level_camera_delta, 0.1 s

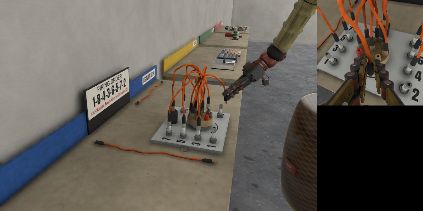R 316 393 1137, -74 66 -11, -11 4 99, 13. Base. Camera 572, 0 37 93, 100 -1 0

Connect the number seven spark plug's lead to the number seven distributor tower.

R467518517503500515487 B500500500
